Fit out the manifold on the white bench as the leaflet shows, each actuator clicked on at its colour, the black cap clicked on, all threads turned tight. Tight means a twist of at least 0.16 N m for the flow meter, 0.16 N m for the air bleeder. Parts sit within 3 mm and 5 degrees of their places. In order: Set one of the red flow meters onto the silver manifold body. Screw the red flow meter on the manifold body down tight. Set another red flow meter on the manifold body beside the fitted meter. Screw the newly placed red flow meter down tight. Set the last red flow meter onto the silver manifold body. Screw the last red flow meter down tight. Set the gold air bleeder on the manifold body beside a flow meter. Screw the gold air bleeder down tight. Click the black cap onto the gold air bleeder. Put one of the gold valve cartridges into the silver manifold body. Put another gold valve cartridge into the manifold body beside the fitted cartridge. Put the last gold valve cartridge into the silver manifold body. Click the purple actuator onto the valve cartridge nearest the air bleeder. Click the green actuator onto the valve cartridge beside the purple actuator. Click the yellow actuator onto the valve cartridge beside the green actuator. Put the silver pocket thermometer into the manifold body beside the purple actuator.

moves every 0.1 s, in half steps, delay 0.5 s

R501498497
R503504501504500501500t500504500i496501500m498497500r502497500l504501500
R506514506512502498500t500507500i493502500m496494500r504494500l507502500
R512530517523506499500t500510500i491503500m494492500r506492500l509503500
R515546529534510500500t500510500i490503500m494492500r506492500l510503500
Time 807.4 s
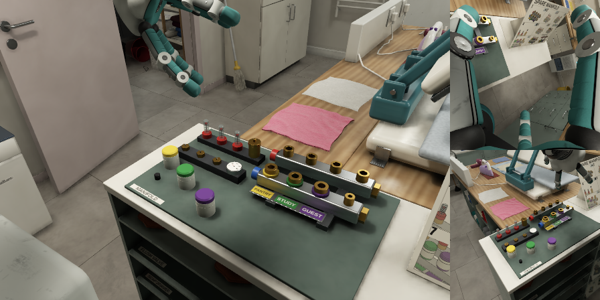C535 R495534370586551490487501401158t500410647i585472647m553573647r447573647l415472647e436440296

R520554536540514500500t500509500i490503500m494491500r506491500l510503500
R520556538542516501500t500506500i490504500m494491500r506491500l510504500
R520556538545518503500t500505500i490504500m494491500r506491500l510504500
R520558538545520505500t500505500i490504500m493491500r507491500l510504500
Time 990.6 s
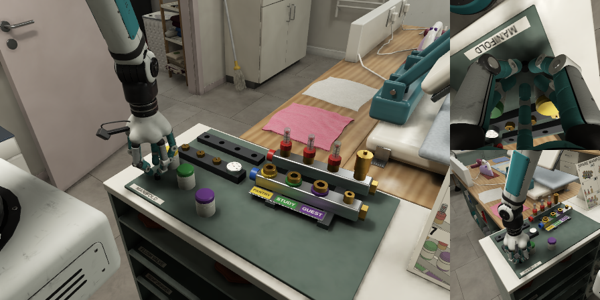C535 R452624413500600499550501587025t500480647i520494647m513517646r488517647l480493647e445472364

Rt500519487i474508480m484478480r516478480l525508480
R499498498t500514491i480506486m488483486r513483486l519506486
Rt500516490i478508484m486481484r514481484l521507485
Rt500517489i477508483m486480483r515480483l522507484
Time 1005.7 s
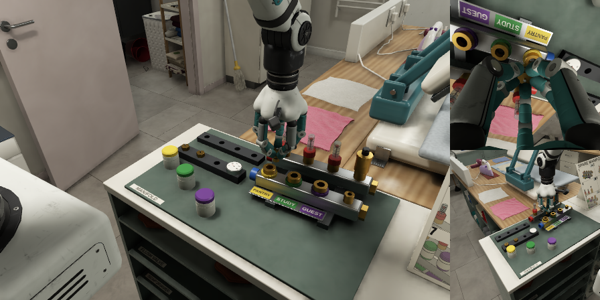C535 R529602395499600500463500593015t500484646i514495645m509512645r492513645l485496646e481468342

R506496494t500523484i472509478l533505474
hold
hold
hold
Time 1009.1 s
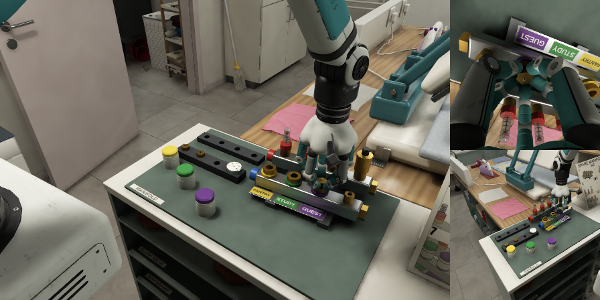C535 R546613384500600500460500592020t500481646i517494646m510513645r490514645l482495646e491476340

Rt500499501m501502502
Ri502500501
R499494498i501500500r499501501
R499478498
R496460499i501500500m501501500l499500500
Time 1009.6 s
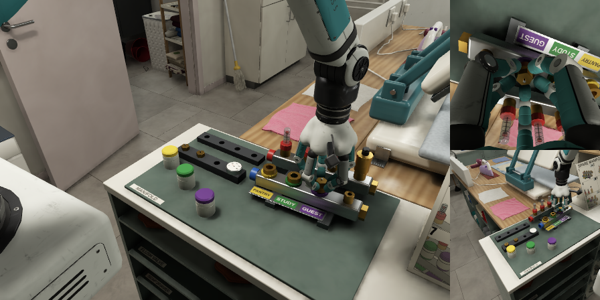C535 R546613384500600500460500592027t500478646i520493646m512517646r488517646l479493646e491476340

R480448510502502499500
R460448525500506500500
R437470541500510500500
R422496552500514500500
R415510556501514502500
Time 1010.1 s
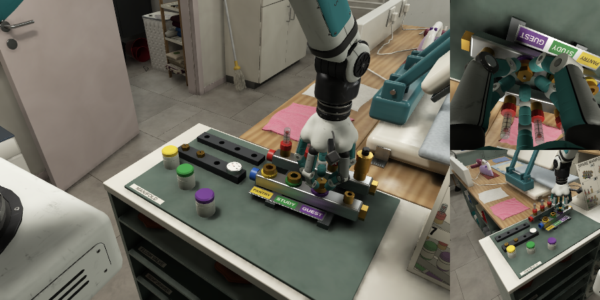C535 R546610384500600500460500592030t500477647i522493647m513518647r487518647l479493647e490475340

R413512556501514502500
R412512555500516500500
R414512554500516500500
R414512554501514502500
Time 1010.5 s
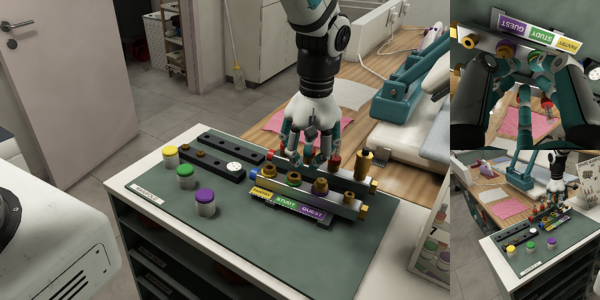C535 R534603392501600500467500594031t500477647i522493647m514519647r487518647l478493647e482468342

R414512554503514501500
R414510554502514499500
R414510554500514500500
R415510556501514502500
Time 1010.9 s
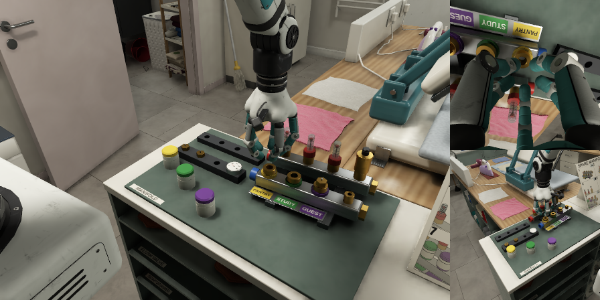C535 R515606405501600499478501597031t500477647i522493647m514519647r487518647l478493647e474468349

R418512553503514501500
R426510546503514501500
R440506537501514502500
R463504522501512502500
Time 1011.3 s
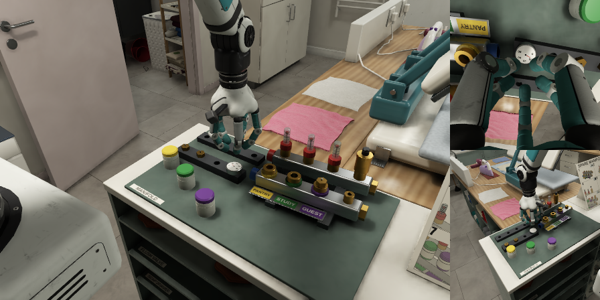C535 R497608417501600499488501599031t500477647i522493647m514519647r487518647l478493647e465470356

R482502510500508500500
R494498502
hold
hold
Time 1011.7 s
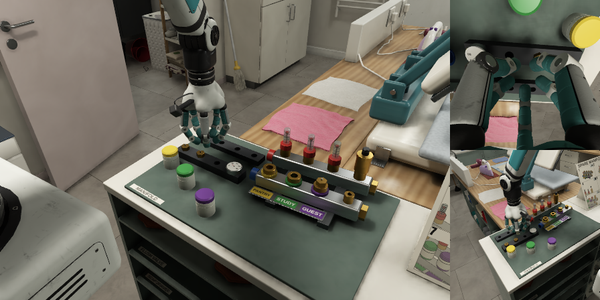C535 R481611427500600500499500600031t500477647i522493647m514519647r487518647l478493647e458473362

hold
hold
hold
R503498495
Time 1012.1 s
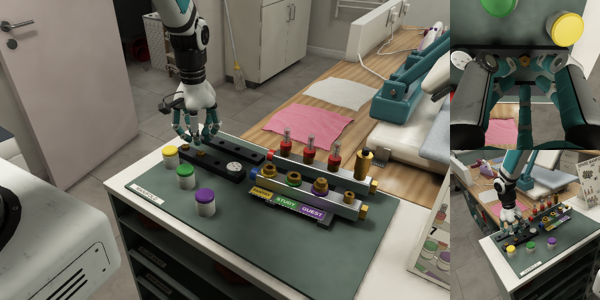C535 R479611429500600500502500600031t500477647i522493647m514519647r487518647l478493647e457474363

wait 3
R500518500
R500536500
R501548497
R502544499502502499500t500502500i498500500m499499500r501498500l502500500
R501534497t500505500i495501500m497496500r503496500l505501500
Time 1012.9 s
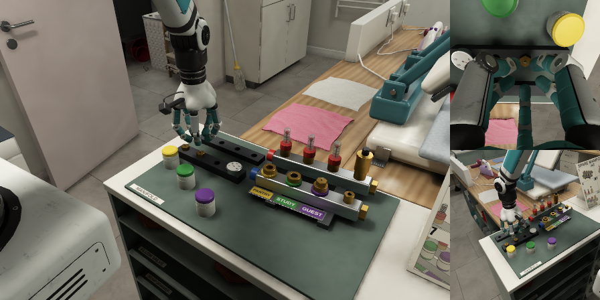C535 R479611429500600500502500600031t500477647i522493647m514519647r487518647l478493647e457474363

R501522496t500505500r503496500
R501510496t500505500i495502500m497496500r504495500l505502500
Rt500505500i495502500m497496500r503496500l505502500
Ri495502500m497496500r500500499l504502500
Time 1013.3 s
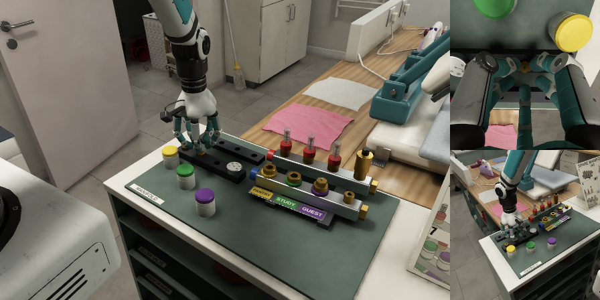C535 R479618429500600499502501600031t500477647i522493647m514519647r487518647l478493647e458478366

Rt500509495i487504493m493489493r509488492l512504493
Rt500517488i477507483m486480483r515479482l523508483
Rt500516489l522507484
Rt500509494i487505491m491489491r510486490l513505491
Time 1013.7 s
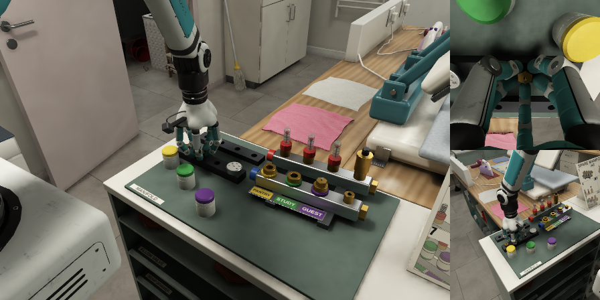C535 R479624429500600500503500600021t500482647i517494647m511515647r489515647l483494647e458482368

Rt500511494i484506490m489487490r512484489l516506490
R499492498t500514491i481507487m487484487r514481486l519507487
R499474498t500515491i479508486m486483486r514480485l521508486
R505452494
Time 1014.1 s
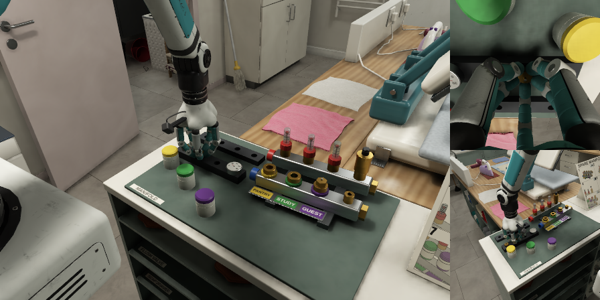C535 R479624429500600500503500600016t500485646i514495646m510513646r490513646l485495646e458482368

R524438482501498502500m485483485r515480484
R546436467t500515491
R571452451500498500500
R586470440500496500500
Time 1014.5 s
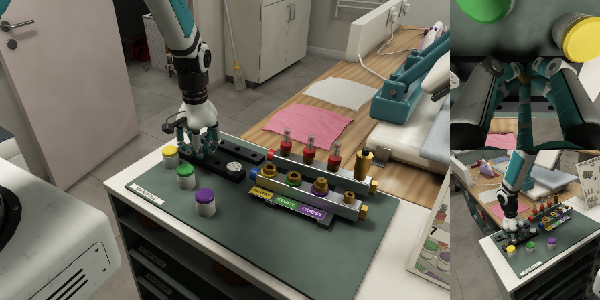C535 R479623429500600500503500600016t500485645i515495646m510513645r490513646l485495646e458481367

R593480435498496501500
R593482435500496500500
R592482434499496498500
R592480434499496498500l521508485
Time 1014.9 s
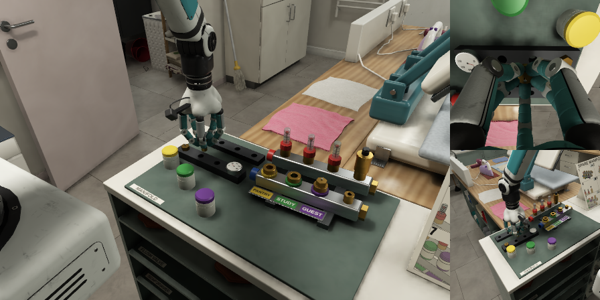C535 R485611425500600501502499600016t500485645i514495646m510513645r490513646l486495645e461472359

R593480435500496500500t500516490i478508484m484482484r516479482l523508484
R591482436500496500500t500515491i479507486m485483486r515480484l521508486
R584482440
R571484451499496498500l521508485
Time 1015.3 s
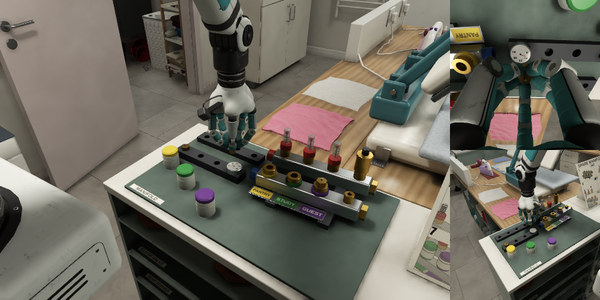C535 R505607411499600501499499600016t500485645i514495646m510513645r490513646l485495645e470468351

R548488466t500517490i478508484m484482484r516478482l523509484
R523494480497498499500t500515491i479508486m484484486r515480484l521508485
R508498491
R501498497500500500500
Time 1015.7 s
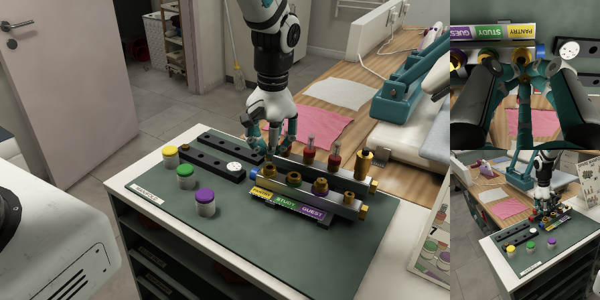C535 R525603398499600501496499600016t500485645i514495645m510513645r490513646l486495645e479467343

hold
hold
hold
hold
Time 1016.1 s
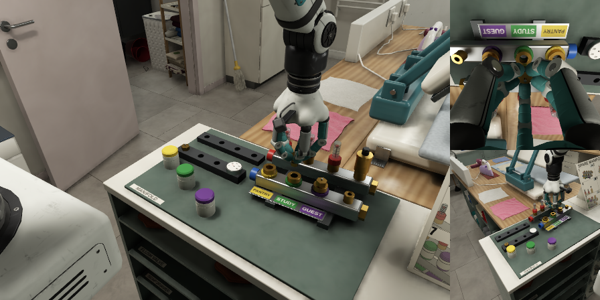C535 R533601392500600500494500600016t500485645i514495645m509513645r490513646l485495645e481467341

R497498499
R498498501
hold
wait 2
R499514496
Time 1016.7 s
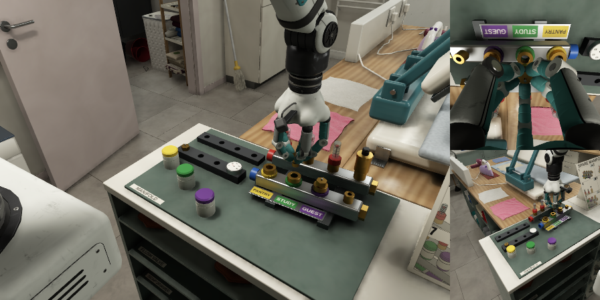C535 R534601392500600500494500600016t500485645i514495645m509513645r490513646l485495645e481467341

R499528496i480507486m484484485l521509485
R499530496
R501524496
R501516496
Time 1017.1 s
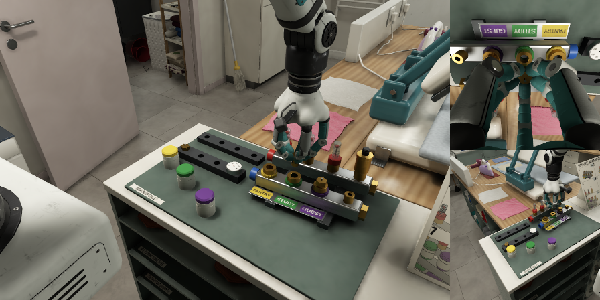C535 R533601392500600500494500600016t500485645i514495645m509513645r490513646l485495645e481467341

R499510498
R499504498
hold
Rr516480483l521510485
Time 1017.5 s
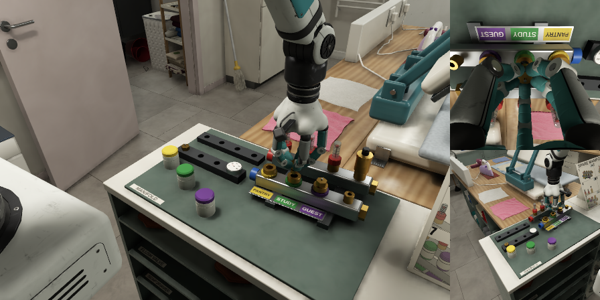C535 R533607392500600500494500600016t500485645i514495645m509513645r490513646l485495645e483471343

hold
R499500498
R499508498
R499514498
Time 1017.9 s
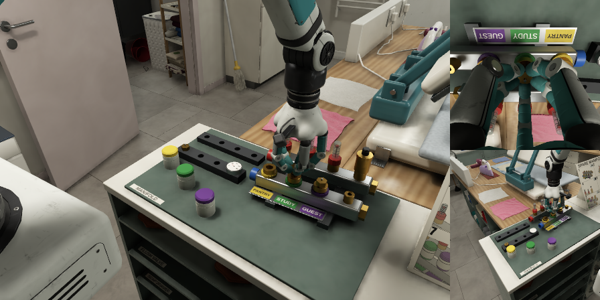C535 R533609392500600500494500600016t500485645i514495645m509513645r490513646l485495645e484471343

R499514498
R499512498t500512493i484505490m487487489r513484488l516507489
Rt500504498i494502497m495495497r505494497l506503497
Rt500499500i501500500m500501500r499500500l499500500
hold
R499502496t500499500m500501500r500500499
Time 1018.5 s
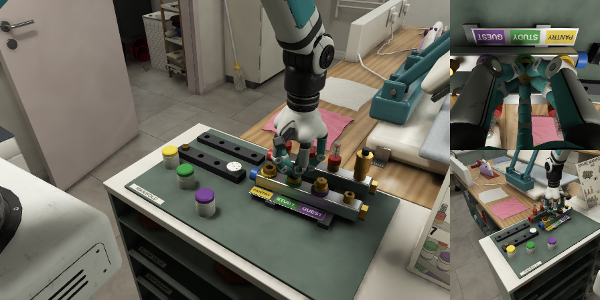C535 R534611392500600500494500600016t500485645i514495645m509513645r490513646l485495645e485473344

Ri500500499r500501499l500500499
Rt500497500i503499500m501502500r499502500l497499500
Rt500496500i504499500m502503500r498503500l496499500
R499498498t500497500m502503499
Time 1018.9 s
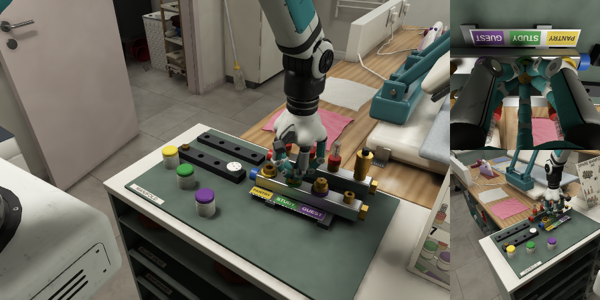C535 R534612392500600500494500600018t500484646i515495646m510514646r490514647l484495646e485473345

Rm501502500
Rt500498500m501501500
Ri502499501m501501501l499500501
Rt500498501l499500501
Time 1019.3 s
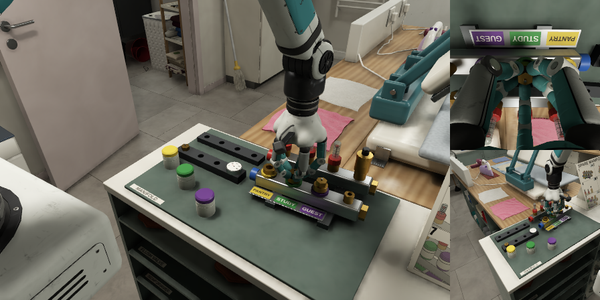C535 R533613392500600500494500600022t500482646i517494645m511516646r488516646l482494646e485474345

hold
R499494498r500501500l499500500
R499476498
R494454502t500502500i499500500m499499500r501499500l501500500
R473446515t500503499i497501499m498497499r502497499l504501499
R447454533500502500500t500507497i491503496m495493496r505493496l509503496
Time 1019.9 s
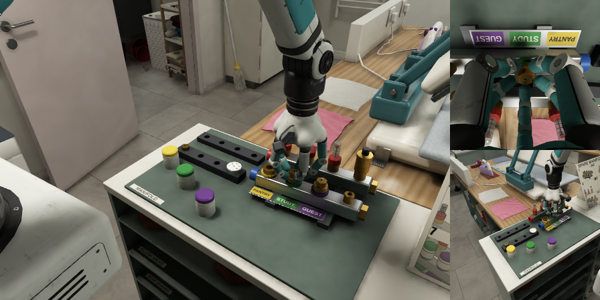C535 R533613392500600500494500600029t500477647i521493646m513518646r487518646l479493647e485474345

R426478550500504500500t500501500i499500500m500499500r500499500l501500500
R412502559500506500500t500498501m501501501r499501501
R406512563500506500500i504499502
R406514563500506500500
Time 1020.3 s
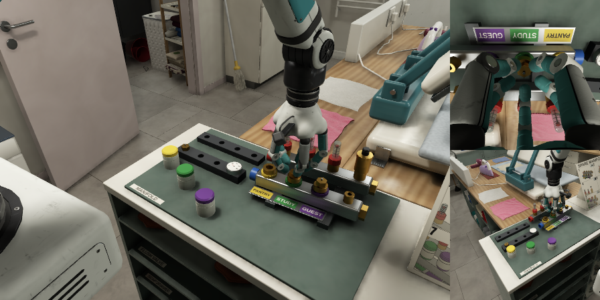C535 R531605393500600500494500600027t500479647i521493646m512518646r487518646l479493647e481469343

R408512560501506502500
R408512560501506502500
R408512560503506501500
R406514563502506499500
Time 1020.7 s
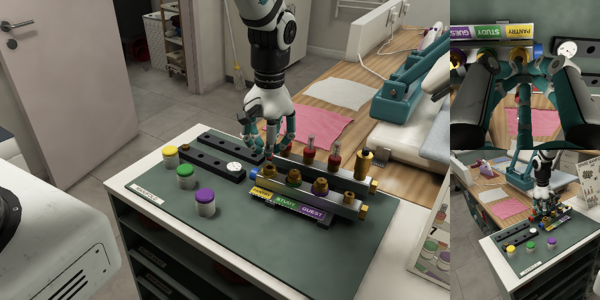C535 R514604405500600500498500600025t500479647i519494646m512516646r488516646l481494646e472467348

R408512562500506500500
R410512560501506502500
R417512555503506501500
R428510545503506501500
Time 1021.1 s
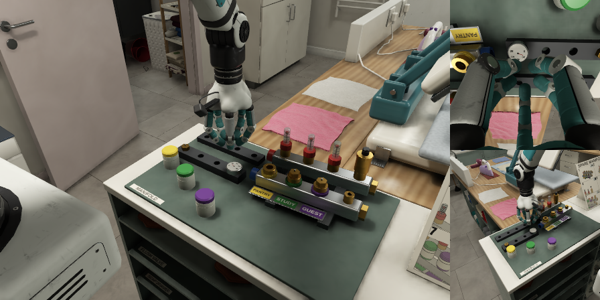C535 R496607417500600499502501600026t500479647i520494646m512516646r488516646l481494646e466469354

R453504529
R477502513501502502500
hold
R499498498
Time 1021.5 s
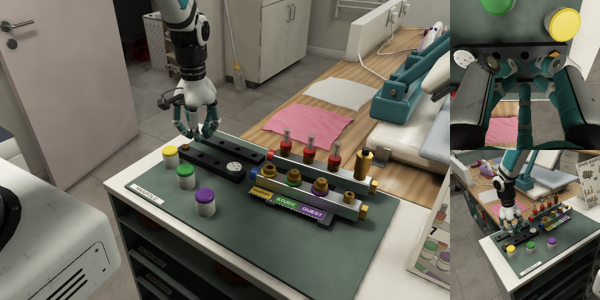C535 R475610433501600500507500600026t500479647i520494646m512517646r488516646l481494646e454475364

hold
hold
R502516499
R503536501
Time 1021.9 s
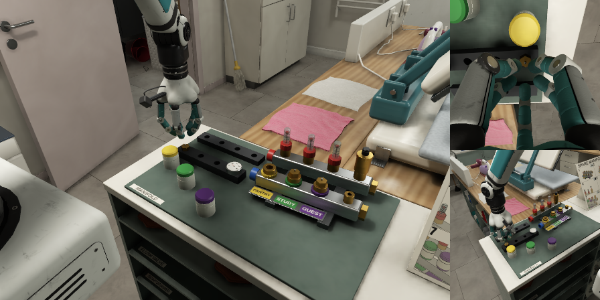C535 R468611437500600500509500600026t500479647i520494646m512517646r488516646l481494646e451477366

R502548499
R501544497t500502500i499500500m499499500r501500500l501501500
R501534497t500505500i496501500m498497500r503497500l504502500
R501520497t500505500
R501508497t500505500i496501500m497496500r502496500l505501500
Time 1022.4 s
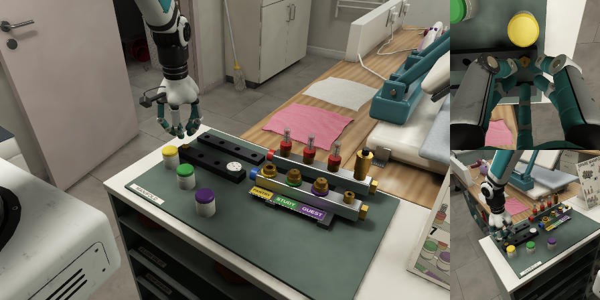C535 R468614437500600500509500600026t500479647i520494646m512517646r488517646l481494646e452479368

Rt500501500i499500500m500499500r500499500l501500500
Rt500511494i487504492m492489492r508488492l515505491
Rt500520487i475508482m484479482r516478482l526509481
Rt500522486i473509480m483477479r517476479l529510478
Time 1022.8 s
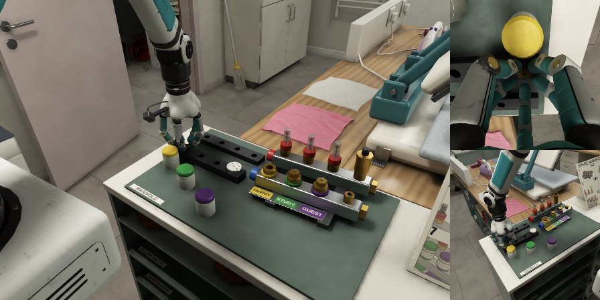C535 R468623438500600500509500600022t500482647i518494646m511515646r489516646l482495647e452484371

Rt500520487i476508482m484479481r516477480l527509480
Rt500513491i479508484m486482484r513481484l523509483
Rt500513490i478508483m485482483r513480483l524509482
hold
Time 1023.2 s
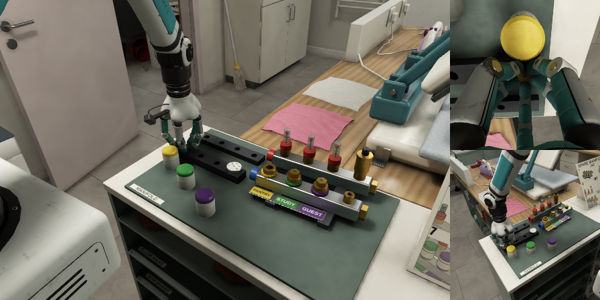C535 R468623438500600500509500600016t500484646i515495645m510513646r491514646l485495646e452485371

R500502494500494500500t500508494i484506489m489487489r509486489l517507488
R500498494500490500500t500497500i498501498m498499498r501497498l503502497
Rt500489503i508498502m504507502r495506502l493499501
Rt500487504i510497503m505509503r494508503l491498502
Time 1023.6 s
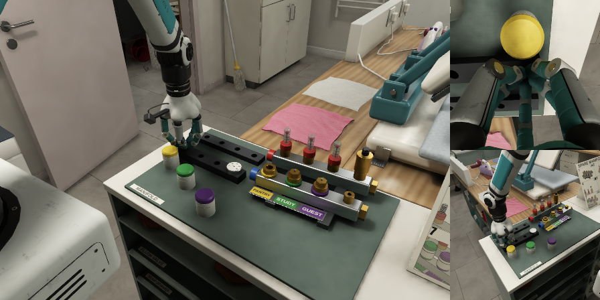C535 R468623438500600500509500600008t500490643i512496644m509510644r493511644l487495645e452484371

Rt500489504i510497504m506510504r493509503l489498503
R499498498i505498502m503505502r494506502l494499502
R499500498t500499500r498501500l498500500
R499504498r500499500l501500500
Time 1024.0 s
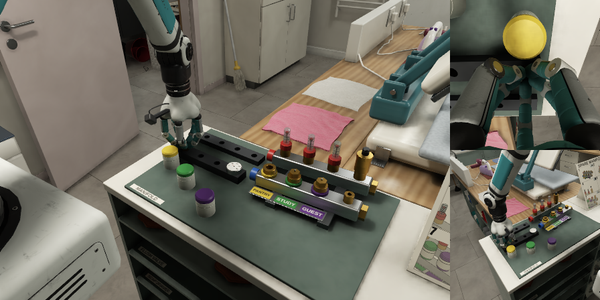C535 R468622438500600500505500600009t500489643i512496644m508510644r493511644l487495644e452484371

Rm500499500
Rr501499500
Rt500502500i498501500m499498500r501499500l501500500
Rt500505500i495502500m497496500r503496500l504501500
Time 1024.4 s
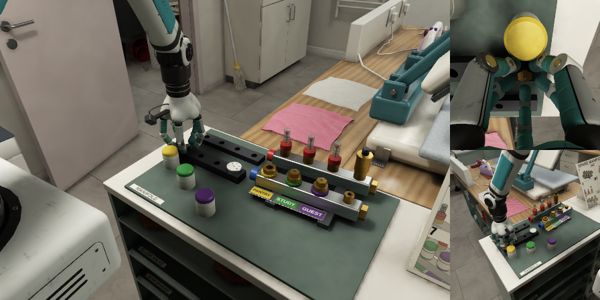C535 R468623438500600500505500600032t500477647i522493647m514519647r485520647l478493647e452484371

R501498497m496496500r503496500l504501500
Rt500505500i494502500m496495500r503496500l505502500
Rt500505500i495502500m497496500r504496500l505502500
Rt500501500i498501499m499498499r501499499l501500499
Rt500508495i487504492m492489492r508489492l513504493
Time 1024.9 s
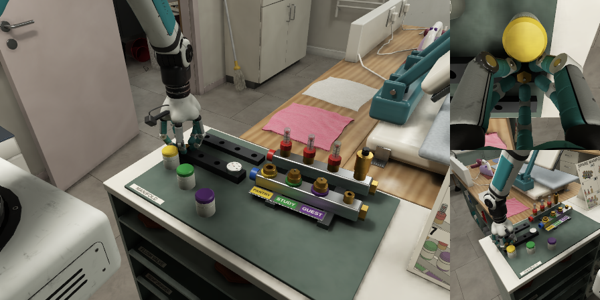C535 R468623438500600500505500600027t500479647i520493647m513517647r487518647l479493647e452485371

Rt500516489i477507483m485480483r514480483l523507484
Rt500517489i476508483m485479482r515479483l524508483
Rt500517489i476508483m485480482r515478482l524509482
Rt500515490i479507485m486481484r514480484l522509484
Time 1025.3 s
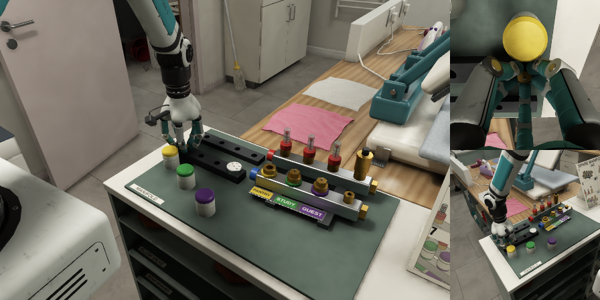C535 R468623438500600500505500600019t500483647i516495648m510514648r489515648l483494647e452485371

Rm486481485r514479484
Rt500516490i478507485m486481484l523510484
Rt500517490i477507484m485480483r515478482l524510483
Ri476507483r515477481l525511482
